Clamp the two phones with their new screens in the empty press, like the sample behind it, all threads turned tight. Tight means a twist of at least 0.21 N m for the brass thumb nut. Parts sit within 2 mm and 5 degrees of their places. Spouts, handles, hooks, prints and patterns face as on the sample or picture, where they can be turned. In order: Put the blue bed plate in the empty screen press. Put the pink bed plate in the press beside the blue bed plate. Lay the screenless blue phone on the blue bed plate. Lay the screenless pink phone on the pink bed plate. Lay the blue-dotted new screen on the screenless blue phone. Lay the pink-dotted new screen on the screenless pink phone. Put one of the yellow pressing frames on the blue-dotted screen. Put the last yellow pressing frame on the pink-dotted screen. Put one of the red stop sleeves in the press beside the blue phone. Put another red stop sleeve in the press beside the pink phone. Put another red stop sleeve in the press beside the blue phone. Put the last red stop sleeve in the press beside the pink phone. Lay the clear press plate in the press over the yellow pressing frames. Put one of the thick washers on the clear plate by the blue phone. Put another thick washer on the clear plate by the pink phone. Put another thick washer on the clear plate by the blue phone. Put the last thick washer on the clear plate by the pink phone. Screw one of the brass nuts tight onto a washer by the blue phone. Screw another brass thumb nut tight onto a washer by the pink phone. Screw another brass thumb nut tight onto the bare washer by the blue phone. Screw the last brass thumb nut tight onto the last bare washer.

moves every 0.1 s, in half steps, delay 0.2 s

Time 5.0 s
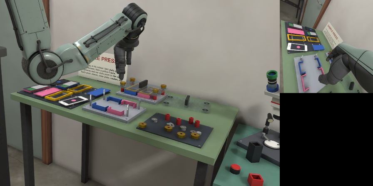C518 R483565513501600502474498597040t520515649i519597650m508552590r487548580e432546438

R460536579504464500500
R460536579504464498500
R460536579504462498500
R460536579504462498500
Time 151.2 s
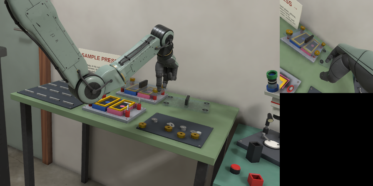C518 R533581531500600500542500591029t519523649i520590650m508552590r487548580e462564459

R567516541502492498500t500489500i500511500
R562516537502492498500t500491500i500509500
R556516534502494496500
R548516531502496496500
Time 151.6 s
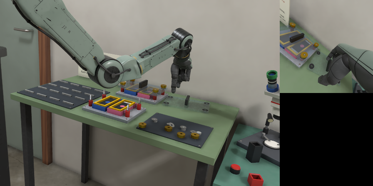C518 R550584542499600500536500593050t519509649i519604650m508552590r487548580e476552466

R545516527500496498500
R539514524500496498500
R528516517502496498500
R517514510
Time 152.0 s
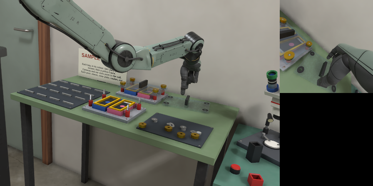C518 R561587549499600500531500595058t519503649i520609650m508552590r487548580e485538472

R509508505
R502504502
hold
R500502500
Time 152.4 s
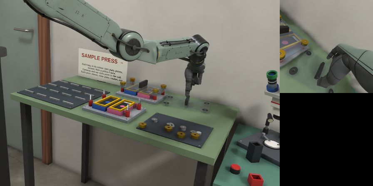C518 R566589552500600500530500596059t519503649i520609650m508552590r487548580e489531474

hold
hold
hold
R500514500
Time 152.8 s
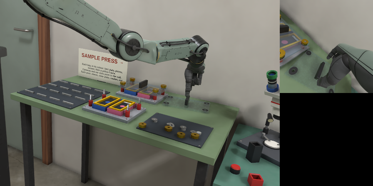C518 R566590552500600500530499595059t519503649i520609650m508552590r487548580e489531474

R500526500
R500534500
R500534500
R500526500
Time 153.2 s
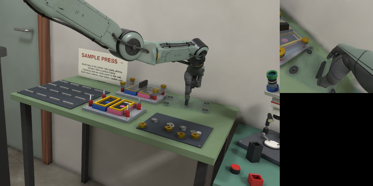C518 R566594552500600500530500595059t519503649i520609650m508552590r487548580e489531474

R500516500
R500508500
hold
hold
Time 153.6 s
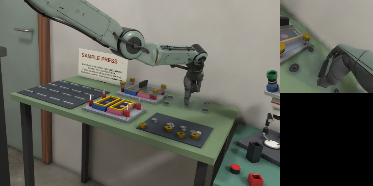C518 R566599552500600500530500595059t519503649i520609650m508552590r487548580e490529475

hold
Rt500503500i500497500
hold
Rt500503500
Rt500503500i500497500
Rt500503500
Rt500503500i500497500
Rt500503500i500497500
Rt500503500i500497500
Rt500503500i500497500
Rt500499500i500501500
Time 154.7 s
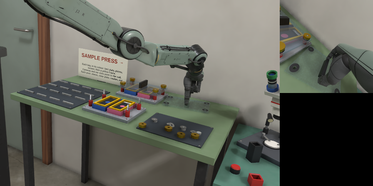C518 R566599552500600500530499595049t519509649i520602650m508552590r487548580e490530475

Rt500504500i500496500m500500499r500500499
Rt501509500i501491500m500500496r500500496
Rt501512499i501488499
Rm500500496r500500496
Rt501513499i501487499m500500496r500500497
Rm500500496r500500497
Rm500500496r500500497
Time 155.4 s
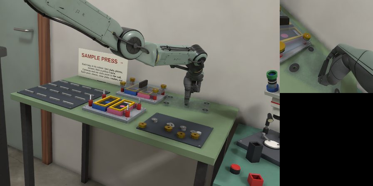C518 R566599552500600500530500595047t520511649i520601650m508552585r487548576e490530475

Rm500500496r500501497
hold
Rm500500497r500501497
Rm500501497r500501497
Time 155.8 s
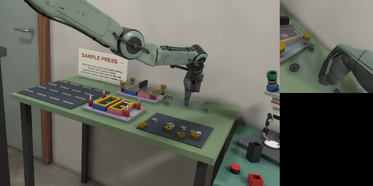C518 R566599552500600500530499595046t520511649i520601650m508552580r487549571e490530475

hold
hold
R498482500m500501499r499502499
R498466500
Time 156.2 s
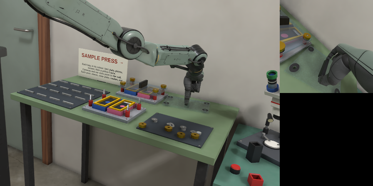C518 R566599552500600500530499595047t520511649i520601650m508553576r487550568e490530475

R500456502
R500454500
R500456500
R500458500
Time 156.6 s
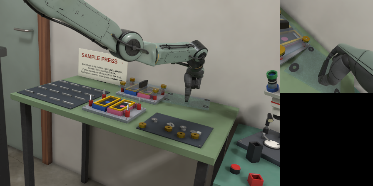C518 R566594552500600500530499595047t520511649i520601650m508554576r486552567e489531474

R500456500
R500456498
R494458497
R485462494
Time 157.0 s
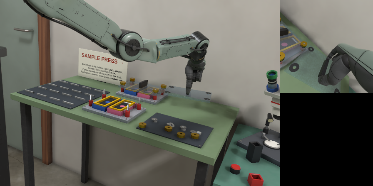C518 R566584552500600501530499595047t520511649i520601650m508554576r486552567e489531474

R470472487
R454480483500502500500
R441488476500504502500
R433494473498504502500
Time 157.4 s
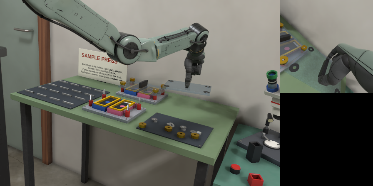C518 R561576550501600501530499595047t520511649i520601650m508554576r486552567e485539472

R428498470498504500500
R420498468500504500500
R414498465498504502500
R407498462498506502500
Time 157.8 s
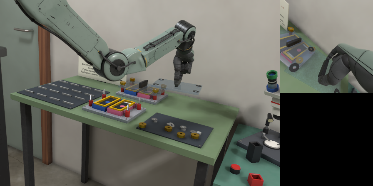C518 R548575544501600501533499594047t520511649i520601650m508554576r486552567e476550468

R401500460498506502500
R399500459498504502500
R399498459498504502500
R399500459498506502500
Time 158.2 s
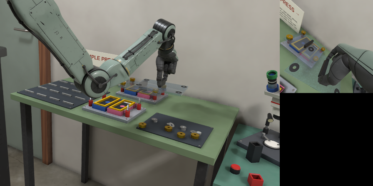C518 R525575534501600501538499593047t520511649i520601650m508554576r486552567e458566459

R399500459498506502500
R399502461500506502500
R401504460498506502500
R405510462498504502500
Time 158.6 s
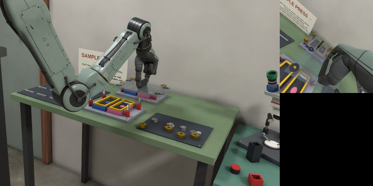C518 R506575526501600501542499591047t520511649i520601650m508554576r486552567e447573453

R414516465498504502500
R439520474
R468520487500502502500
R487514495
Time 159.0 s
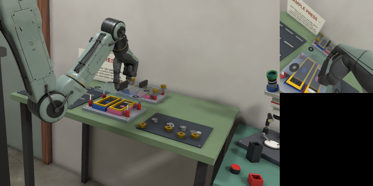C518 R483578516501600500546499589047t520511649i520601650m508554576r486552567e429580440

R496506498498500502500
R498500500t500513499
hold
hold
